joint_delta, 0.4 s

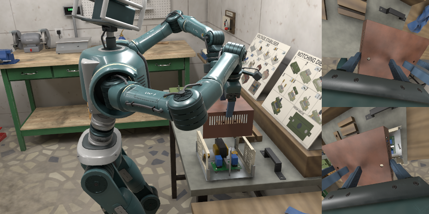R joints 98 57 -79 109 -70 91 58, 420 -192 1105, 1 30 -96, -3 -95 -30, 82. L joints 120 15 -107 93 -55 66 69, 425 -47 1103, -1 -29 -96, -2 -96 29, 82. Torso joints 419. Base. Camera 116 -1168 1524, 7 92 -38, 99 -9 -4

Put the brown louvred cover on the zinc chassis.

R492514509505513480485498 L494487510491502477505498
